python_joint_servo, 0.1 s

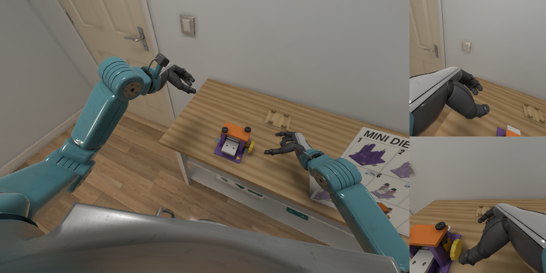R joints -3 36 -15 127 15 -54 81, 446 -202 986, 35 61 -71, 87 -49 0, 58, tips 15 -4 124, 15 96 126, 6 43 74. L joints 35 30 -24 124 31 -76 83, 518 118 1152, 28 -72 -64, -93 -36 0, 35, tips 15 -22 124, 23 -72 126, 6 -72 125. Torso joints 408. Base. Camera 109 11 1454, 57 9 -82, 15 -99 0
right.servo_j([-0.051, 0.629, -0.253, 2.213, 0.255, -0.940, 1.421])
right.gripper.move(0.058)
right.move_thumb(0.015, -0.004, 0.124)
right.move_index(0.015, 0.096, 0.126)
right.move_middle(0.006, 0.043, 0.074)
left.servo_j([0.610, 0.529, -0.423, 2.160, 0.548, -1.324, 1.449])
left.gripper.move(0.035)
left.move_thumb(0.015, -0.022, 0.124)
left.move_index(0.023, -0.072, 0.126)
left.move_middle(0.006, -0.072, 0.125)
torso.move(0.408)
base.move(0.000, 0.000, 0.000)

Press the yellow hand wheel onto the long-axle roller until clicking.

right.servo_j([-0.131, 0.585, -0.171, 2.285, 0.186, -0.955, 1.497])
right.move_index(0.015, 0.097, 0.126)
left.servo_j([0.611, 0.529, -0.423, 2.159, 0.547, -1.324, 1.449])
left.move_middle(0.006, -0.071, 0.125)
